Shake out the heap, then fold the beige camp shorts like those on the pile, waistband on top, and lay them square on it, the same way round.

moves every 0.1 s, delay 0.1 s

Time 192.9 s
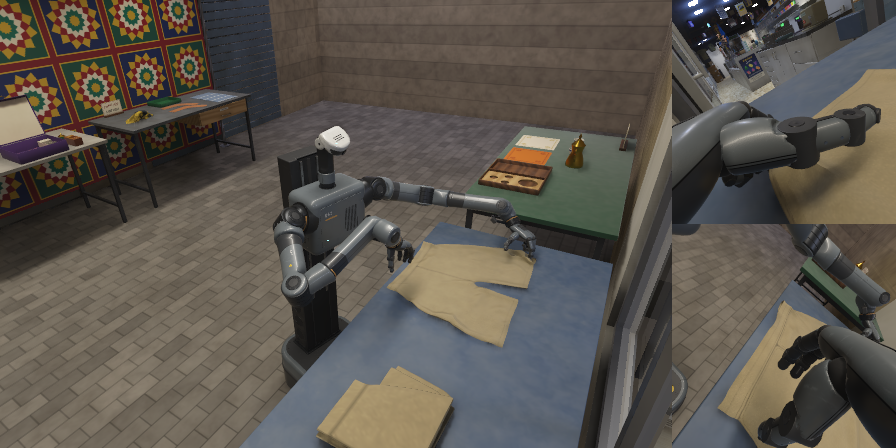C529 R547734586500600500557500582062t517507624i527586625m506586624r484586621e461714527 L688765636497593464435526572025t608480579i526422625m506456575r487460567e591718700

L510500510
L510500509
L506500506
hold
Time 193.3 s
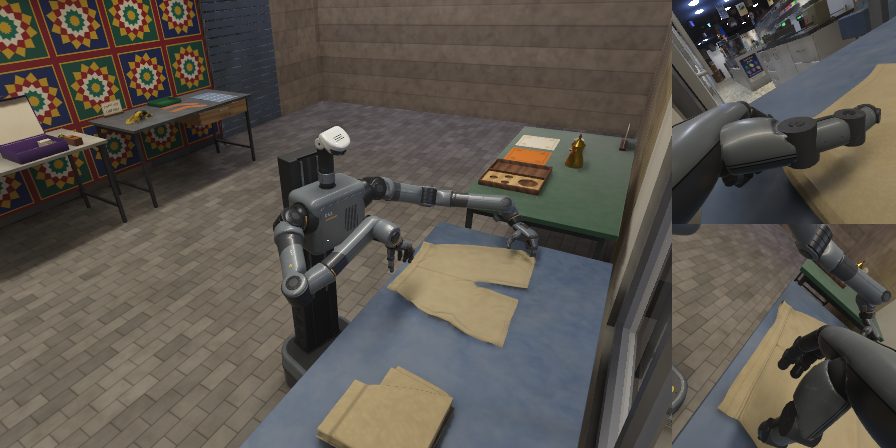C529 R547734586500600500557500582062t517507624i527586625m506586624r484586621e461714527 L692765639497593464436526572025t608480579i526422625m506456575r487460567e593718696

hold
hold
L501501501
L502502502
L503501505
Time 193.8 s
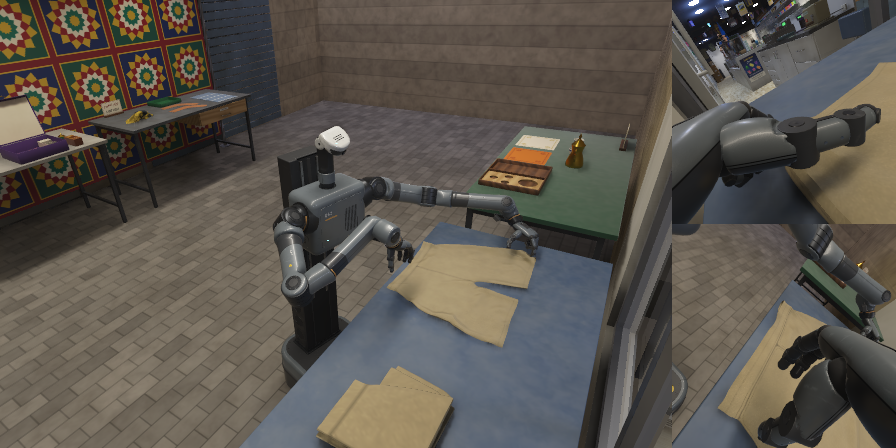C529 R547734586500600500557500582062t517507624i527586625m506586624r484586621e461714527 L692765640497593464436526572025t608480579i526422625m506456575r487460567e594717694

L505500508
L507500509
L507501510
L507500510
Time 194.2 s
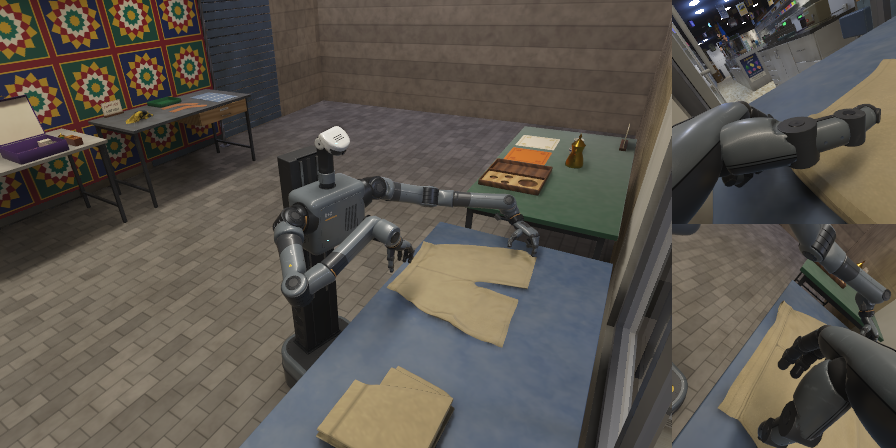C529 R547734586500600500557500582062t517507624i527586625m506586624r484586621e461714527 L695765643497593464436526572025t608480579i526421625m506456575r487460567e596716691

L507500509
L506500507
L504500506
hold
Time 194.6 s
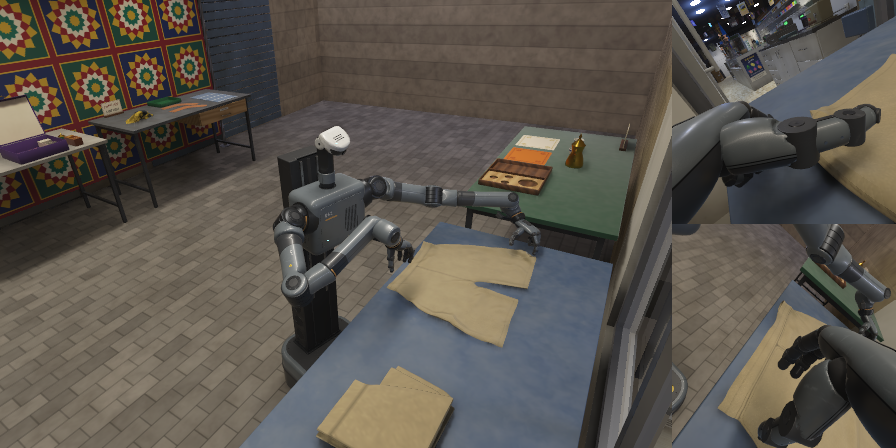C529 R547734586500600500557500582062t517507624i527586625m506586624r484586621e461714527 L697765646497593464436526572025t608480579i526421625m506456575r487460567e598713686

hold
hold
L499493500
L499487499
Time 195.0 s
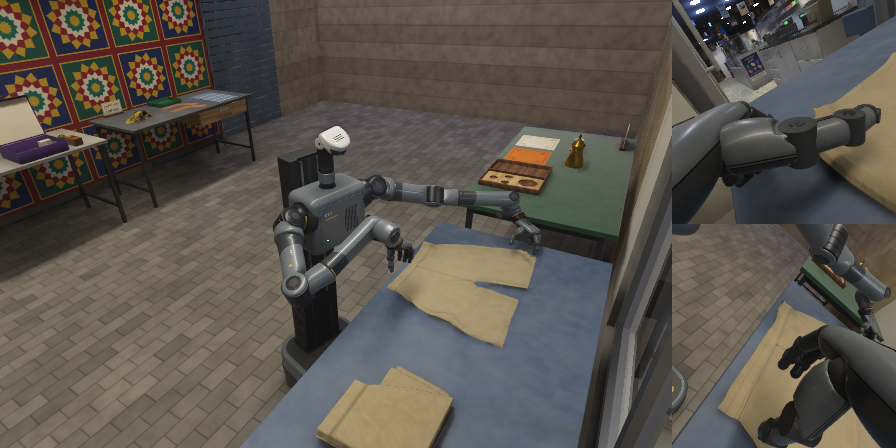C529 R547734586500600500557500582062t517507624i527586625m506586624r484586621e461714527 L698765647497593464436526572025t608480579i526421625m506456575r487460567e599712685

L497482497
L493482495
L487486492
L482492488e486503530
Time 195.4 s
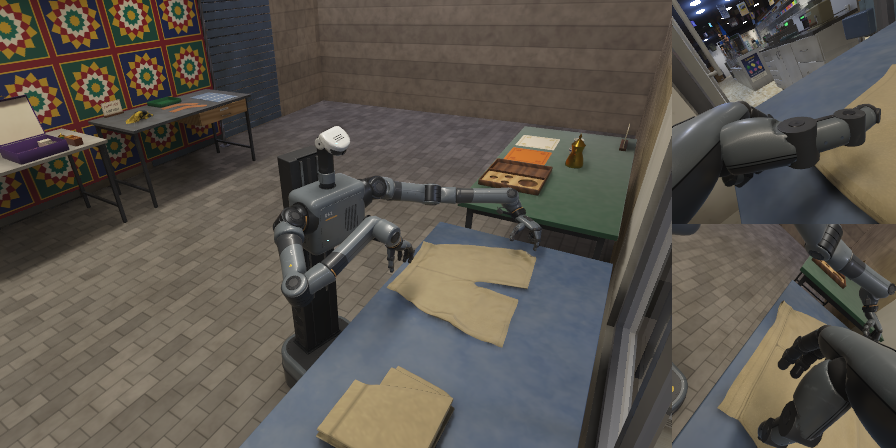C529 R547734586500600500557500582062t517507624i527586625m506586624r484586621e461714527 L696758646498593464435526572025t608480579i526421625m506456575r487460567e595714695

L483499489
L486505491
R500500500 L493511495
L497514498
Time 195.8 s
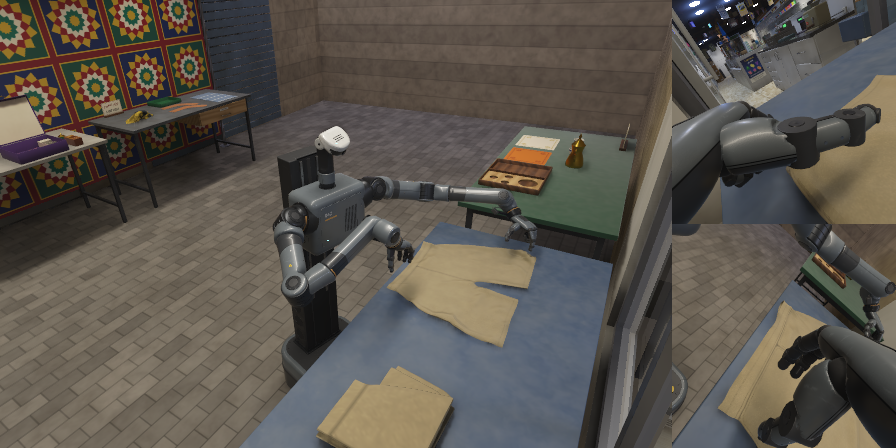C529 R547734586500600500557500582062t517507624i527586625m506586624r484586621e461714527 L689758642498593464435526572025t608480579i526421625m506456575r487460567e592715702

L499513500
L500510501
L500509500
L500508500
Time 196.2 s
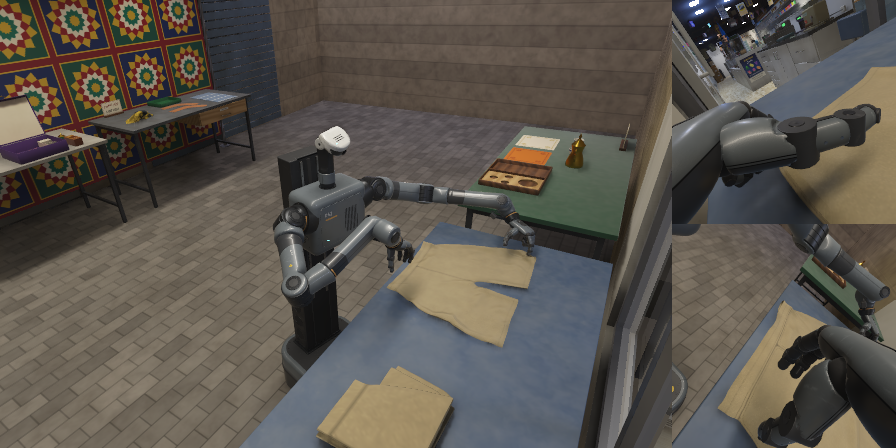C529 R547734586500600500557500582062t517507624i527586625m506586624r484586621e461714527 L689764642497593464435526572025t608480579i526421625m506456575r487460567e591718701

L502505501
L504502501
L506501502
L509501503
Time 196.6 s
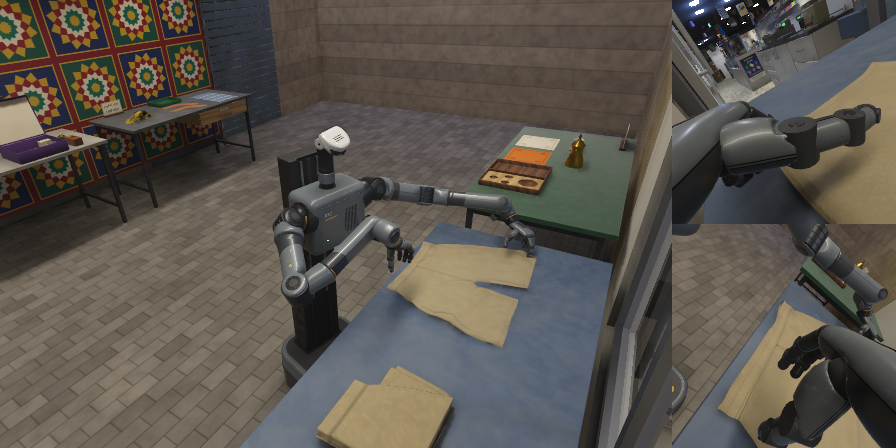C529 R547734586500600500557500582062t517507624i527586625m506586624r484586621e461714527 L690765642497593464436526572025t608480579i526422625m506456575r487460567e592718698

L510500503
L510500503
L509501504
L509501504
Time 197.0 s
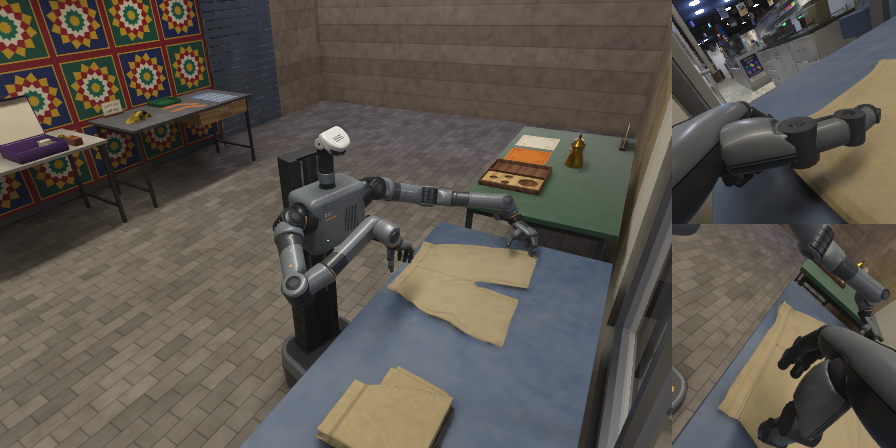C529 R547734586500600500557500582062t517507624i527586625m506586624r484586621e461714527 L694765643497593464436526572025t608480579i526422625m506456575r487460567e595716692

L509500503
L509501503
L508501502
L506499502
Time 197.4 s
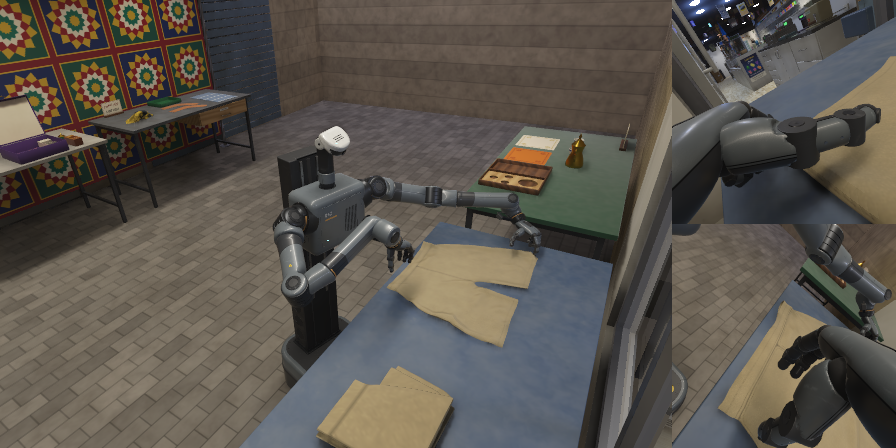C529 R547734586500600500557500582062t517507624i527586625m506586624r484586621e461714527 L698765644497593464436526572025t608480579i526422625m506456575r487460567e599712683

L504491502
L504482503
L503476504
L503476503
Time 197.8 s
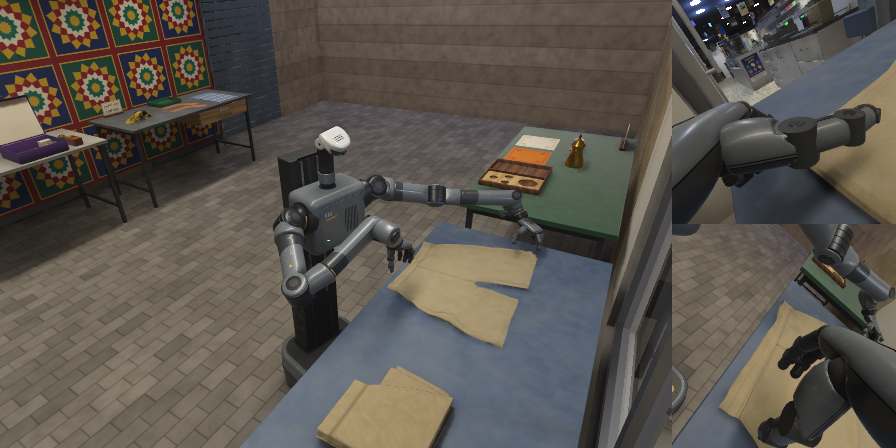C529 R548734586500600500557500582062t517507624i527586625m506586624r484586621e461714527 L699762645497593464436526572025t608480579i526422625m506456575r487460567e600710682

L502486501
L501495500
hold
hold
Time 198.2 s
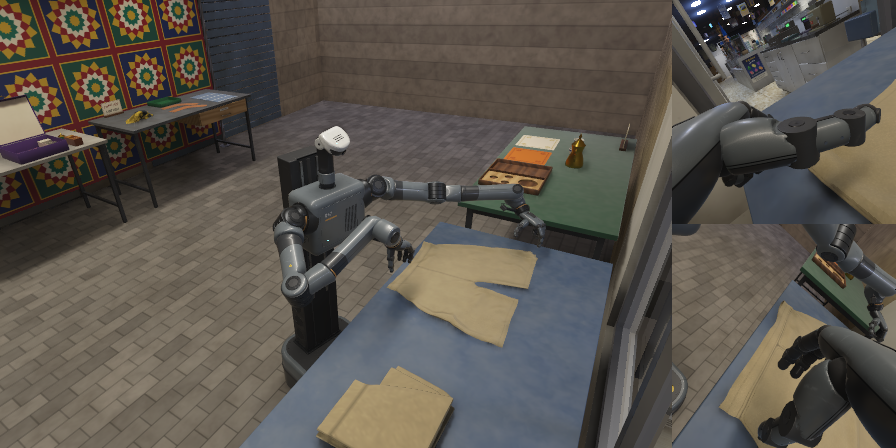C529 R547734586500600500557500582062t517507624i527586625m506586624r484586621e461714527 L700755646497593464436526572025t608480579i526422625m506456575r487460567e600708683

hold
Lt494506509i500496501m500500504r500500501
Lt474519527i501487502m500499520r500501513
Lt445527539i502481501m500471543r500487540
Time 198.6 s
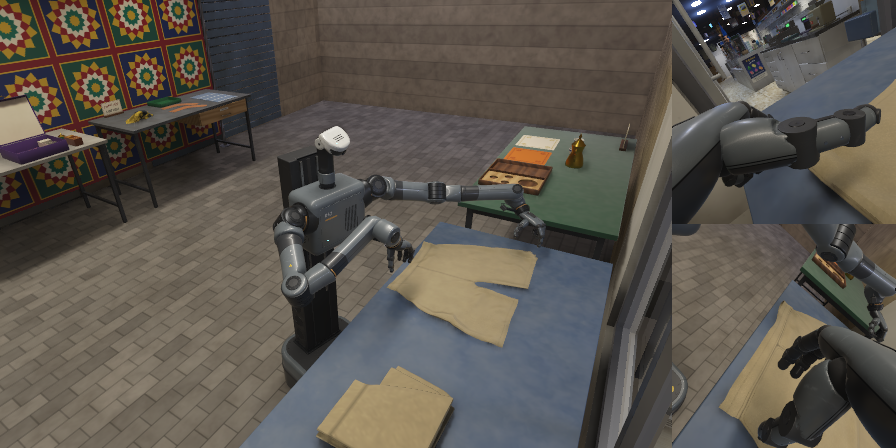C529 R547734586500600500557500582062t517507624i527586625m506586624r484586621e461714527 L700755646497593464436526572026t607481581i526421625m506456576r487460567e600708683

Lt424524533i502478498m500445544r497456552
Lt434514517i501485497m500447527r495439539
Lt461505504m500464507r496451515
Lm500483499r497472500
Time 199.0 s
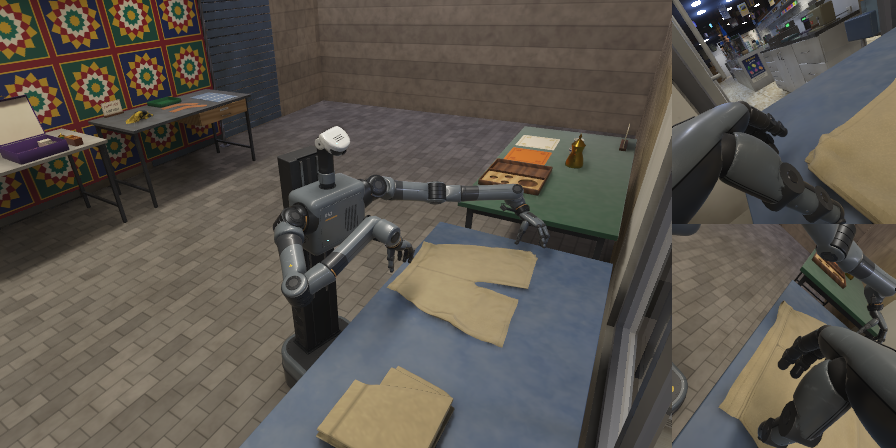C529 R547734586500600500557500582062t517507624i527586625m506586624r484586621e461714527 L700756646497593464436526572095t526511623i529395624m506405626r484413623e600708683

Lt495501499r499487498
Rt500503500i500497500m500497500r500497500 L499498499t498498501i500503501m500502500r500500499
R500501500t500509500i500495500m500492500r501492500 L497492492501501499500t499493502i499508501m500510500r501510499
R500503501t500510500i500495500m500490500r500495500 L494485483503502498500t499487502i499512501m500512500
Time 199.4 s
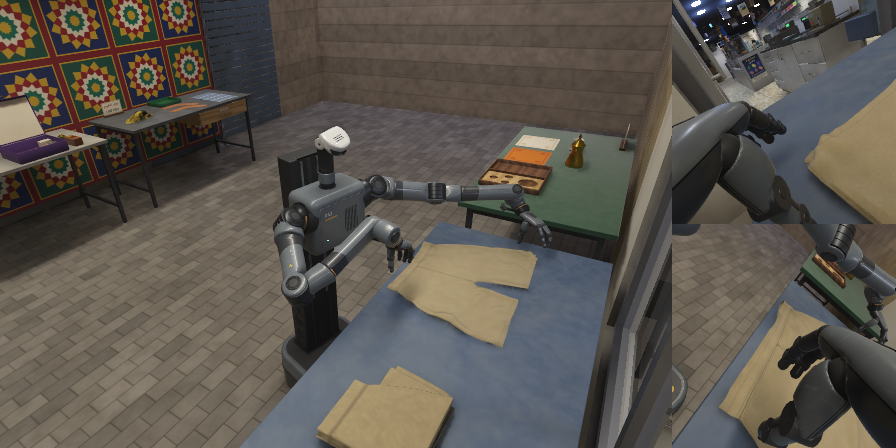C529 R547734586500600500557500582062t517507624i527585625m506586624r484586621e461714527 L700755646497593464436526572096t517512622i529396624m506395625r482396621e600708684

R499505501501500500500t500504500i500495500m500495500r500495500 L488477472506504498500t500484501i499510500m500511500r501511500
R499505501t500503500i500495500m500496500r500496500 L483472464507506497500m500512500r501512500e496495518
R499506500t500499500i500499500m500499500 L482472460508506496500t500492500i500506499m500512500r501512500
R499506501500500499500t500507500i500497500m500497500 L481477459508507496500t500490500i499509500m500512500r501512500
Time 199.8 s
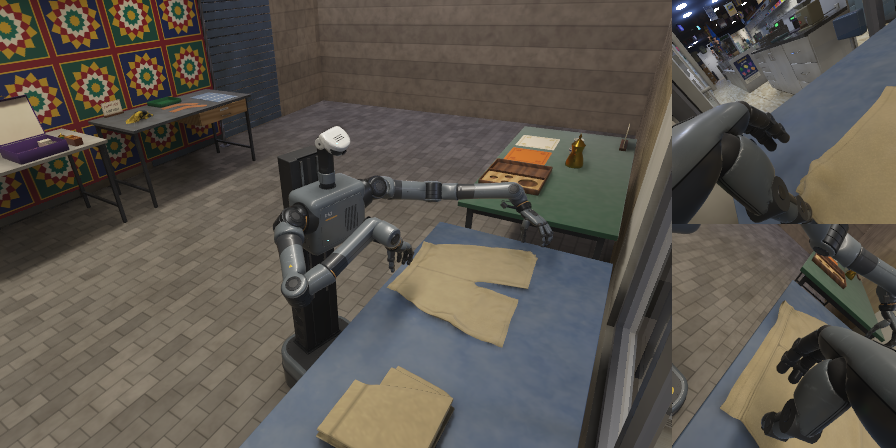C529 R547736586500600501557500582045t517516624i526578625m506577625r485578621e460716527 L694745633499596473442522578067t517495624i528410625m506412625r484413621e598708692

R499506501t500501500m500499500 L480485459506508496500t500488500i499509500m500507500r500505500
R500506501501499500500t500505500i500497500m500498500 L478492460505510496500i499510500m500505500r500505500
R500506501t500499500i500499500m500501500 L476496459504512495500t500499499i500500499r500503500
R500506501 L476497459503513495500t500488498i500507499m500507499
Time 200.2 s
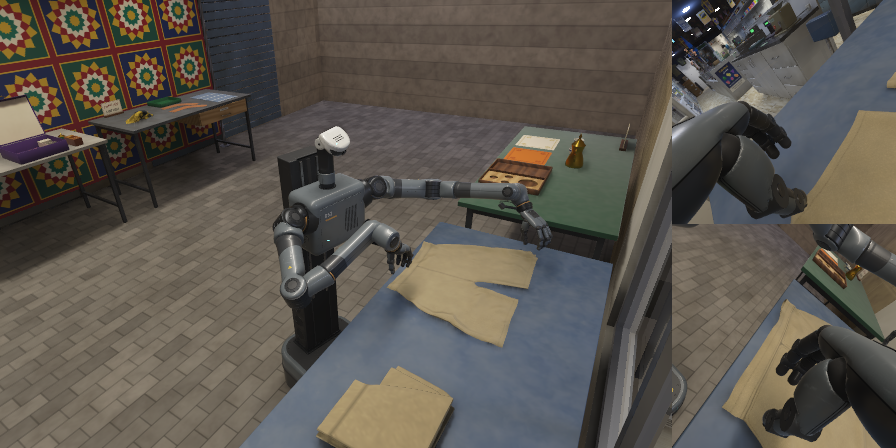C529 R547738587500600501557499582040t517519624i526576625m506575624r485577621e459717527 L686740619503598481452518586047t517484624i527420625m506421625r485421621e598707692

R499506501500500499500m500501500 L475498459502513495500t500499500i500503500m500502500
R499506501 L474497459502513495500t500491499i499508499m500503499
R499506502 L472498458502513495500t500504501i500501500m500498500
R499507502 L471498458503513495500i500499500e503501487
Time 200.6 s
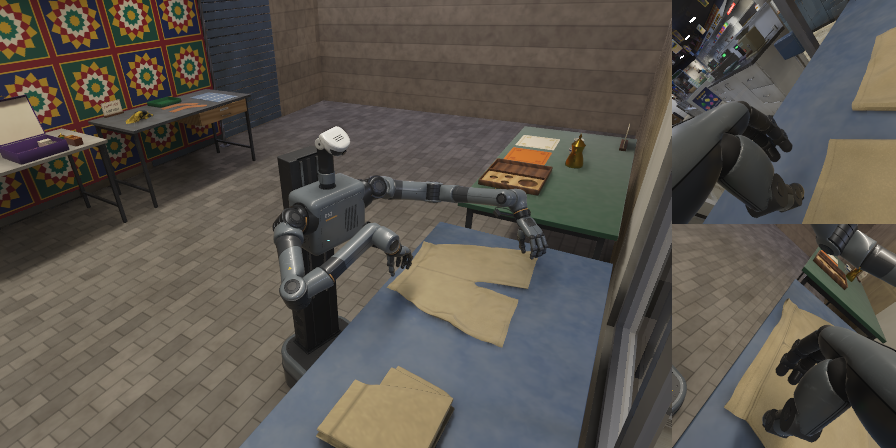C529 R547741587501600501557498582041t517518624i526576625m506576625r485577621e458718528 L675739601507599484471517594037t517479623i526425625m506425624r485424621e599709688

R500507501501499500500 L471499458503513495500
R500506501 L472498458502513494500
R499506501 L471499458502514495500
R499506501500500499500 L472499458503513495500
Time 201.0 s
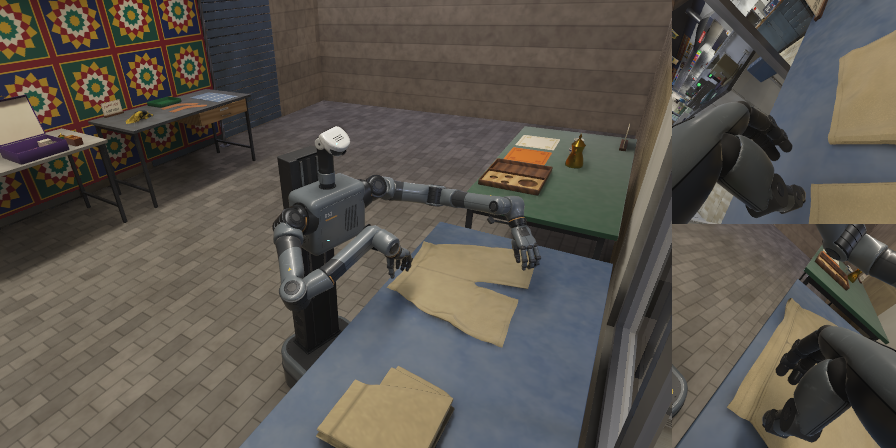C529 R547744588501600502556498583041t517518624i526576625m506576625r485577621e458720528 L663738583513598486491515598041t517482624i526424625m506424624r485424621e600710681

R500506501 L472499458503513495500
R500506501 L472500458502513495500
R499506501501500500500 L473500459502513494500
R499506501 L474500459502513495500
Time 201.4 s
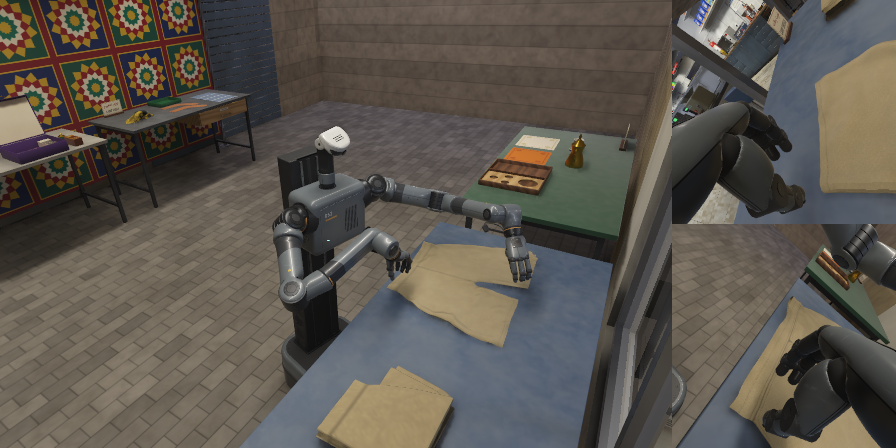C529 R547746588502600502556497583041t517518624i526576625m506576625r485577621e457721529 L650737565517598487512511599041t517482624i526424625m506424624r485424621e601712669

R499506501 L475501459502512496500
R500506501 L476504459501510498500
R500506501501499499500 L478509460500509499500
R500506501 L479513461500508499500
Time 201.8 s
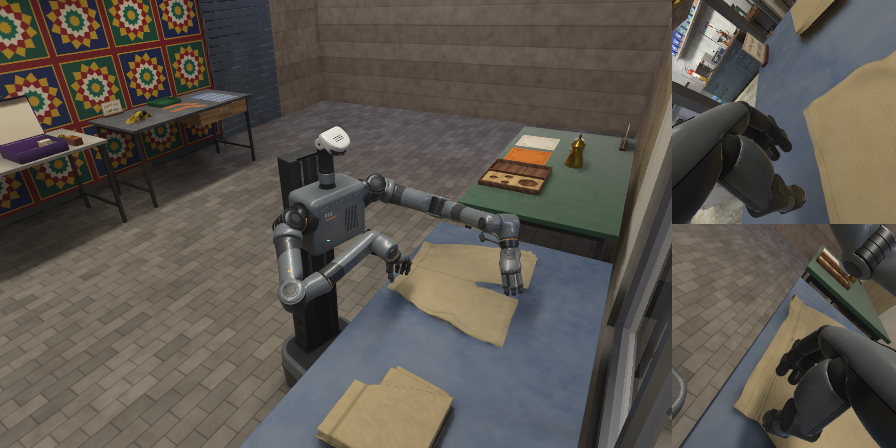C529 R547749589502600503556496583041t517518624i526576625m506576625r485577621e456723529 L638739546521597486531507595041t517482624i526424625m506424624r485424621e599711651

R499506501 L478517460500508499500
R499506501 L478519459500508499500
R499506501 L479522460500508499500
R500506501 L480523462500508499500
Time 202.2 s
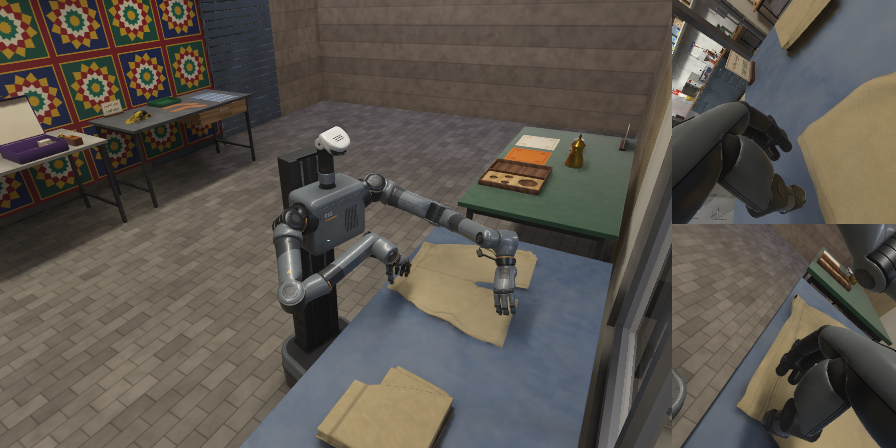C529 R546752589502600504555495583041t517518624i526576625m506576625r485577621e455724530 L629745531520597484541506591041t517482624i526424625m506424624r485424621e595712639

R500505502 L485519469500507499500
R500503501501500500500 L489514478500505500500
R500502501 L494507488
hold
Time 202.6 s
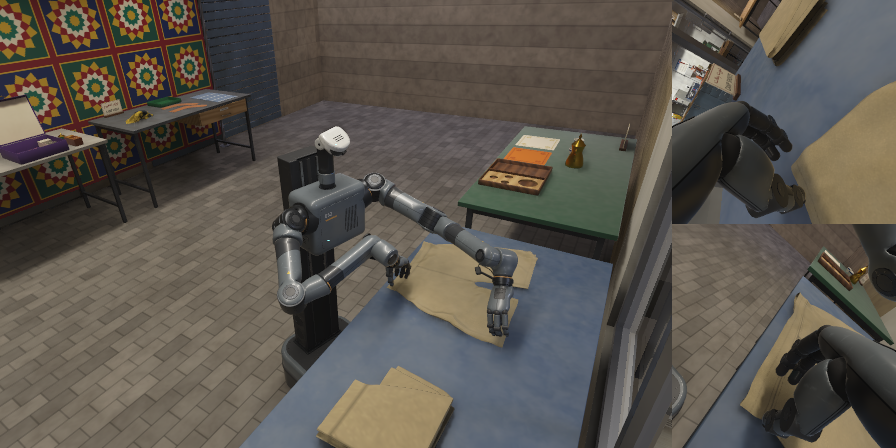C529 R546754590503600505555495583041t517518624i526576625m506576625r485577621e455725530 L622753517519597483551505586041t517482624i526424625m506424624r485424621e586709623

hold
hold
hold
hold
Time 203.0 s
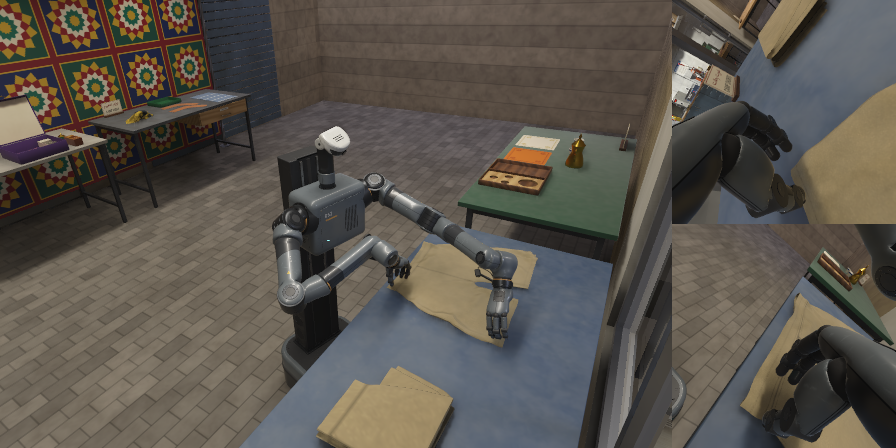C529 R546754590503600505555495583041t517518624i526576625m506576625r485577621e455725530 L622754516519597483551506586041t517482624i526424625m506424624r485424621e585708622

R499505500 L498505498500501499500
R499510500500499499500 L497511496
R499513499 L496514495
R499513499499500500500 L496513496
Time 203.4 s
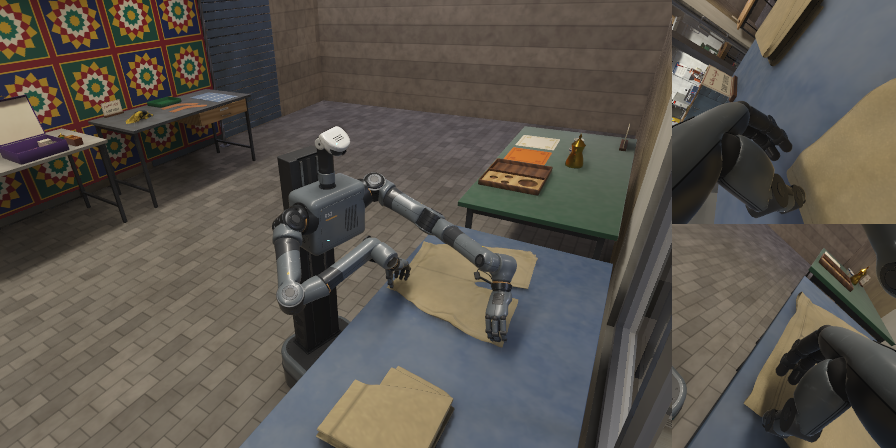C529 R546758590503600505554494584041t517518624i526576625m506576625r485577621e454726531 L620758515519596482552505585041t517482624i526424625m506424624r485424621e584709620

R500511500 L498510498
R500508501 L500508500
R500506501 L500507500
R500506500 L500506500
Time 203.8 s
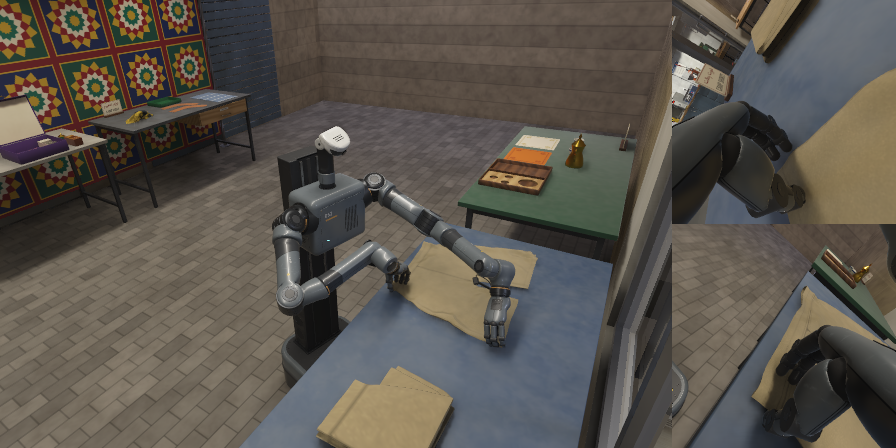C529 R546762590503600504554495584041t517518624i526576625m506576625r485577621e453727532 L620761514520596482552505585042t517482624i526424625m506424624r485424621e582710619

L500506500
hold
hold
R501502501t500503500i500497500m500497500r500497500 L502504501t501496500i500503500m500502500r500503500
R502502502t500505500i500495500m500495500r500495500 L503503502t501494500i500505500m500504500r500505500
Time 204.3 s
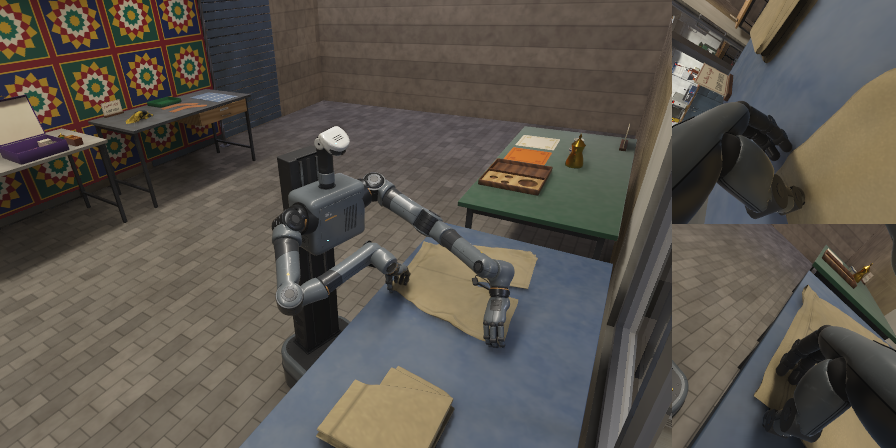C529 R546762590503600504554495584041t517518624i526576625m506576625r485576621e453728532 L620761514520596483552505585042t516483624i526424625m506424624r485424621e582710618

R502502502m500495500r500495500 L503503503m500504500r500505500
R503502502t500506500i500495500m500495500r500495500 L503503503t500495500i500505500m500504500r500505500
R502502503t500505500i500495500m500495500r500495500 L502503503t500495500i500505500m500504500r500505500
R502502503t500505500i500495500m500495500r500495500 L502503503t500495500i500505500m500504500r500505500
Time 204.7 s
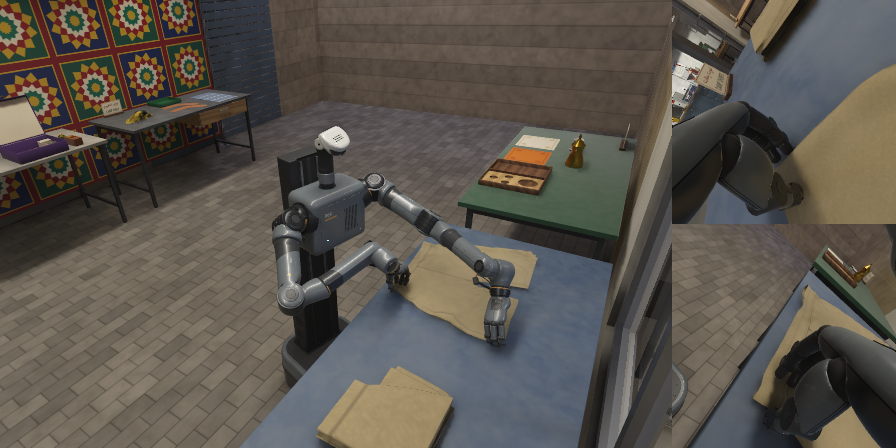C529 R547762591503600504554495584034t517520624i526571625m506571625r485571621e454728532 L621761515520596483552505585032t517478624i526429625m506428624r485429621e583710619

R502502502t500506500i500495500m500495500r500495500 L503502503t501495500i500505500m500504500r500505500
R502502502t500507500i500495500m500495500r500495500 L503502503t501495500i500505500m500504500r500505500
R502502503t500507500i499495500m500495500r500495500 L502503503t501495500i500505500m500504500r500505500
R502502503t500507499i499494500m500495500r500494500 L502502503t500495500i499505500m500504500r500505500
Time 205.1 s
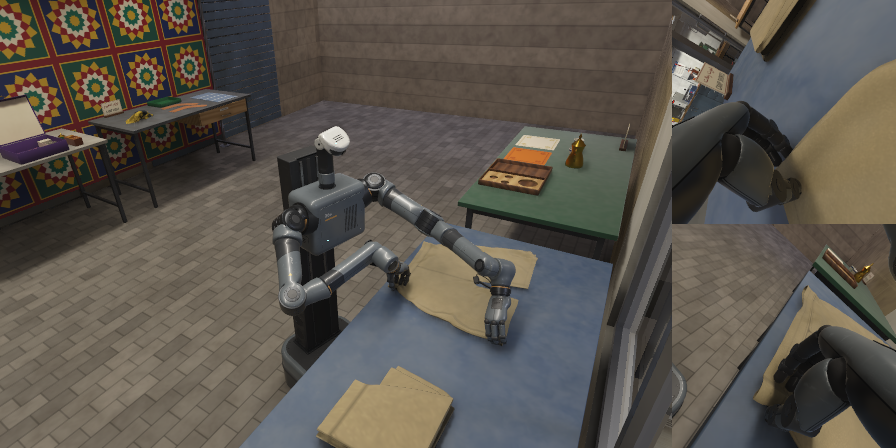C529 R547762592503600504554495584022t516525624i525564625m506564625r486564621e455728532 L621761516520596482552505585021t517472624i525436625m506434624r486436621e584711621

R502502502t501508499i499494500m500495500r500494500 L503502503t500495500i499506500m500504500r500505500
R502502502t501507500i499494500m500495500r501494500 L503502503t500495500i499506500m500504500r500505500
R502501502i499494500m500495500r501494500 L502502503t500495500i499506500m500504500r500505500
R502501502t500506500i499493500m500495500r501494500 L502502503500500500500t500495499i499507499m500505500r500505500e503500506
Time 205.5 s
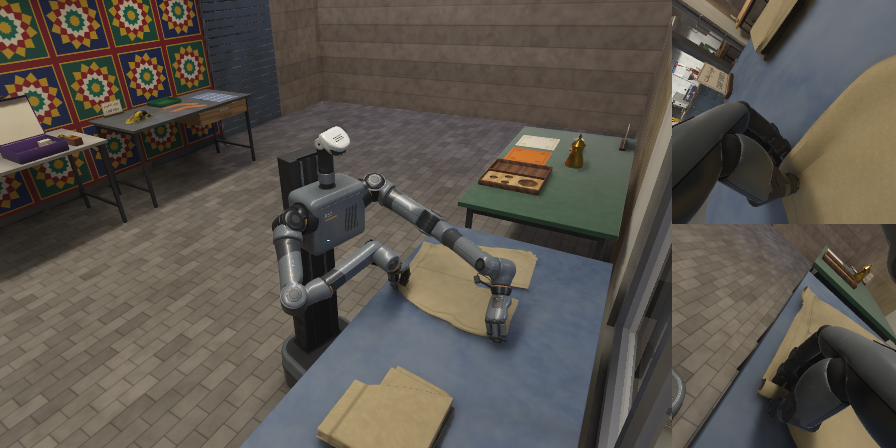C529 R548762593503600504554495584010t517532624i524558625m506558625r487557621e456729533 L622761518520596482552505585010t517467624i524442625m506439624r486442621e585712622

R502502501t500508499i499493499m500494500r501494500 Lt500494499i499507499m500505500r500505500e503498505
R501502500t500509499i499492499m500494500r501494500 Lt500495500i499507499m500505500r500505500
Rt501505499m500494500 Li499506499m500505500r500505500
Rt501506499i500496499m500498499r500497499 L501503501t501499499i499506498m500506499r500505500
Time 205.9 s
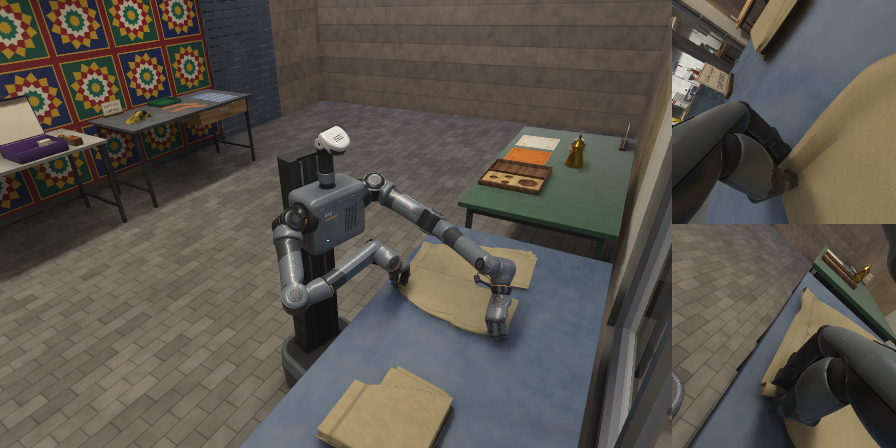C529 R549762594503600504554495584004t516533625i524553626m506554626r487550622e457729533 L622761518520596482552505585003t516464624i524447626m506443625r487448621e586711623

Rt502521494i499489496m500494497 Lt501499499i500503499m500507499
Rt504534486i499482492m500491494 Lm500507499
Rt506543479i498477488m500488493 Lm500507499
Lt501491498i500505498m500504498
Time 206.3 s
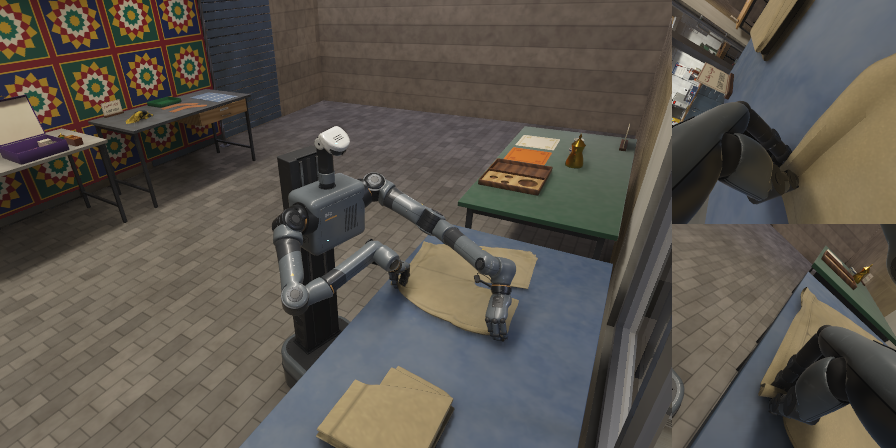C529 R549762594503600504554495584002t516534625i524552625m506553625r487548621e457729533 L622761518520596482552505585002t516466624i524448625m506446626r487452621e586711623

Rt506540480 Lt503477492i499513495m500507496
Lt505465484i498520491m500510494
L500501500t505462481i498523489m500511493
R500498499 L500496500
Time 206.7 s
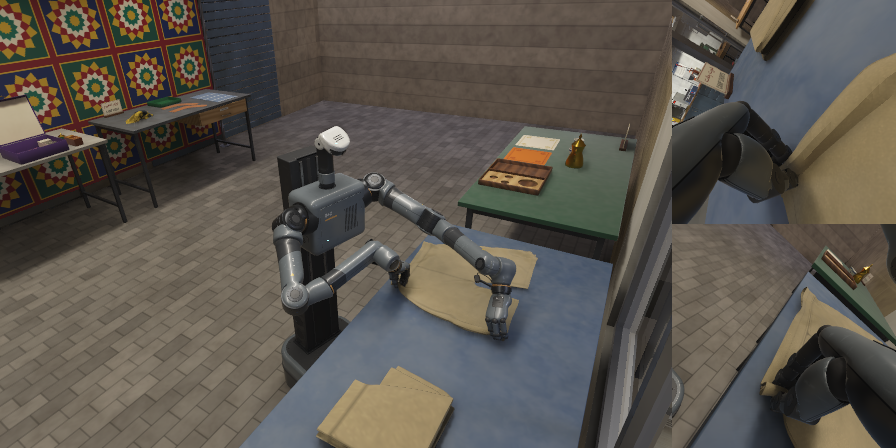C529 R549762594503600504554495584001t516536624i524553625m506553625r487548621e457729533 L622761518520596482552505585000t516464624i524448625m506448625r487452621e586711623

R500494500 L501489501m500511494
R500489501 L501480502
R501485502 L501473503500500499500m500511494
R501481503 L503466505
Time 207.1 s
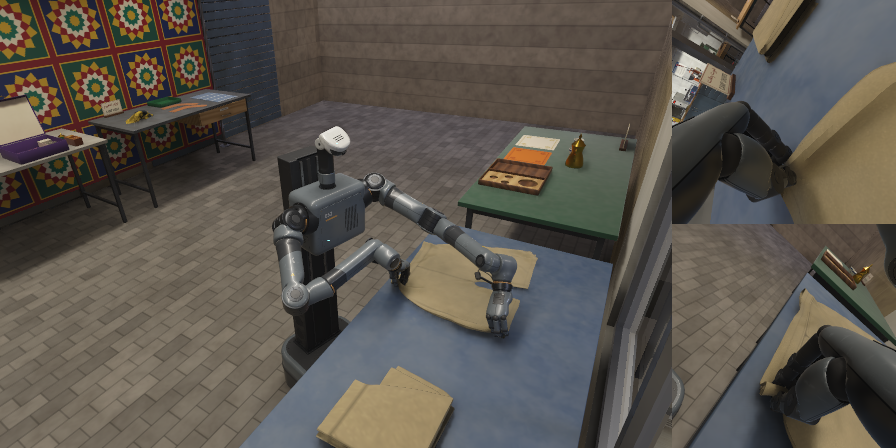C529 R549760594503600504554495584000t516536624i524553625m506553625r487548621e457728532 L623757519520596482552505585000t515462623i524448625m506449625r487452621e587710625

R502479505501501500500 L504463508499499499500
R503477507 L506460511499499499500
R504477509 L507461514
R504482508 L508466514500500499500
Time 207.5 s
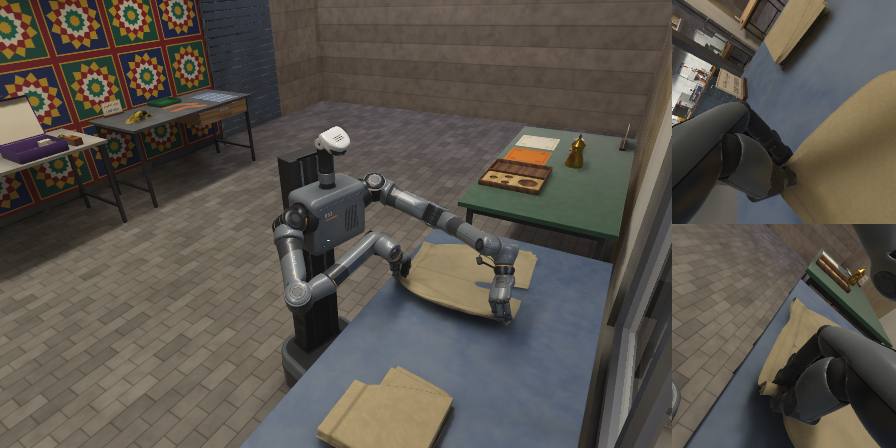C529 R550750596503600505555494583000t516536624i524553625m506553625r487549621e462724531 L625740523522596482551505586000t515462623i524448625m506449625r487452621e593705631

R503487506 L506476511
R501493504 L503488506
R500497501 L501496502
hold
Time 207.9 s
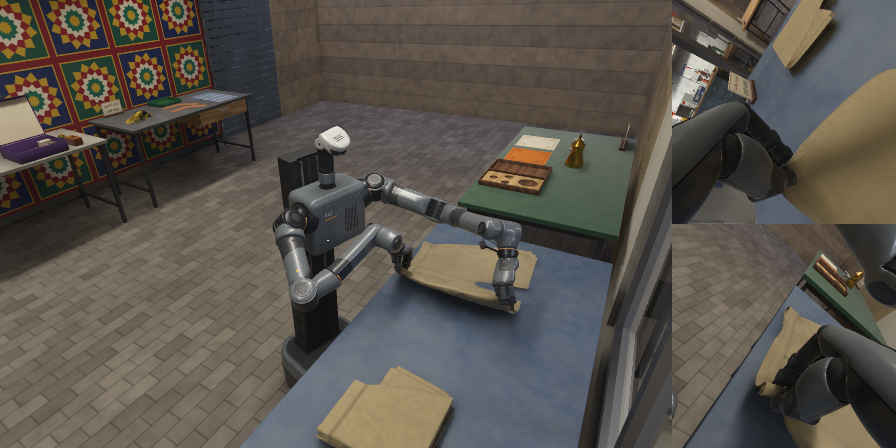C529 R551745598503600505555494583000t516536624i524553625m506553625r487549621e465723531 L627731527523596482551504586000t515462623i524448625m506449625r487452621e594703633

hold
hold
hold
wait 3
R502494504500501499500 L502490505
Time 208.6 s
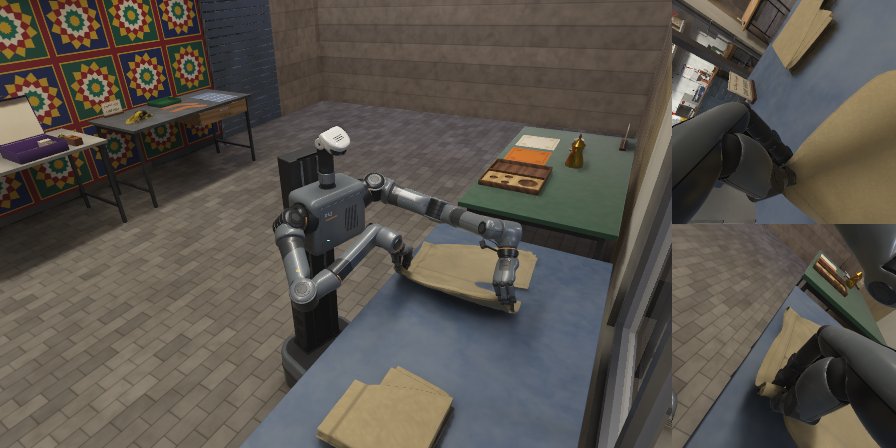C529 R551745598503600505555494583000t516536624i524553625m506553625r487549621e465723531 L627731526523596482551504586000t515462623i524448625m506449625r487452621e594703633

R504488508 L506479511
R505484512500501499500 L510471519500499499500
R507482514 L514468525500499499500
R509482517501501500500 L516468530
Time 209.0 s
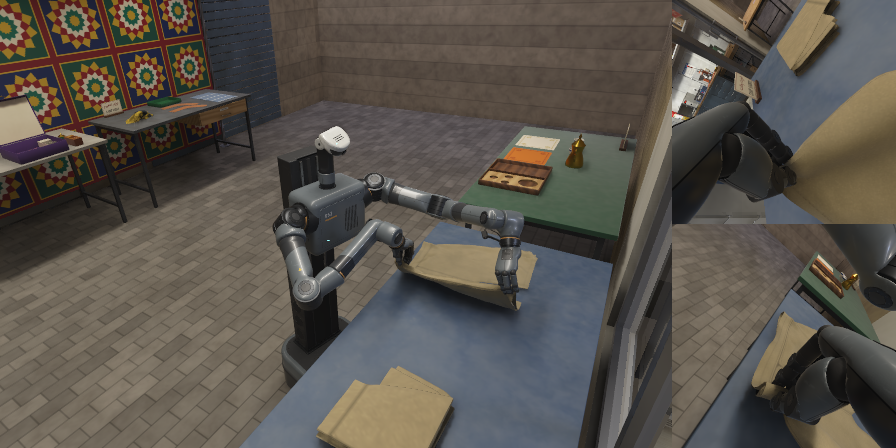C529 R553740602504600505556493582000t516536624i524553625m506553625r487549621e468722531 L631722532524595482550504586000t515462623i524448625m506449625r487452621e596701636

R510483518 L517470532500500499500
R510485519500501500500 L519474534e509487522
R510486520 L520475536500499499500
R511487522 L521478538500499499500
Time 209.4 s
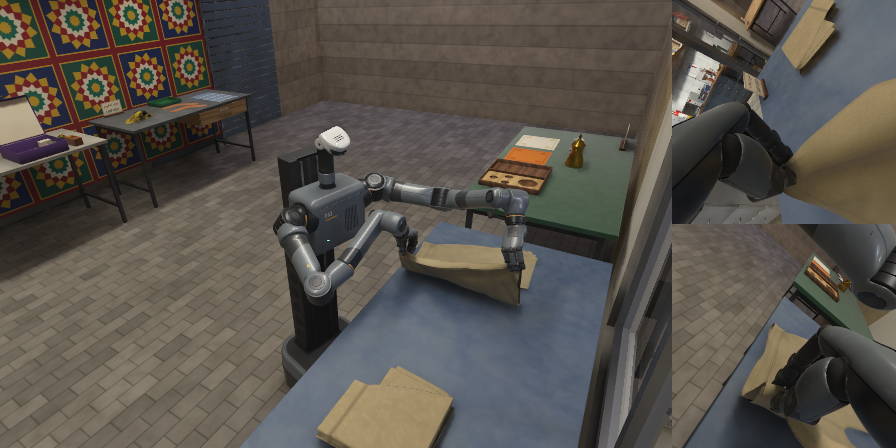C529 R558733609504600505557493582000t516536624i524553625m506553625r487549621e477719533 L639710546525595482550503587000t515462623i524448625m506449625r487452621e600696645

R512489523501501499500 L521481539500500499500
R512491522 L523485540500500499500
R512493522 L523488540
R513495523500501500500 L523492541500499499500
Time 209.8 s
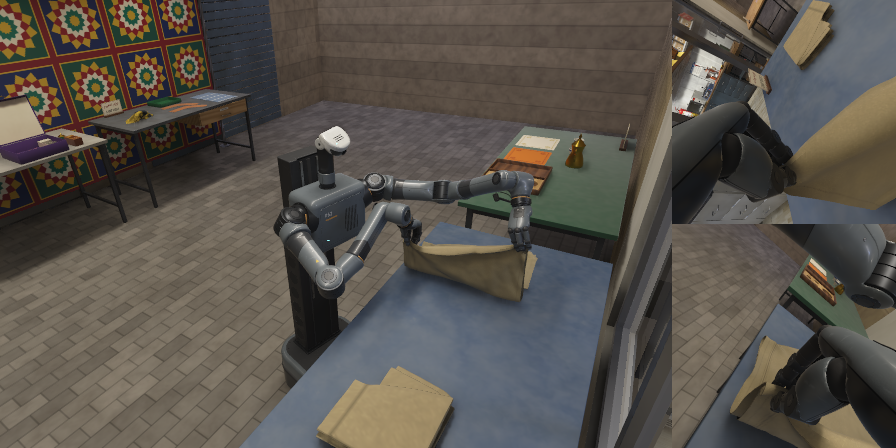C529 R564728619505600506558492581000t515536624i524553625m506553625r487549621e487716537 L649702562527594481549503587000t515462623i524448625m506449625r487452621e603693655

R513497524 L523495542500499499500
R513498524 L524498543500499499500
R513500524501501499500 L524501542500499499500
R512502523 L523504541
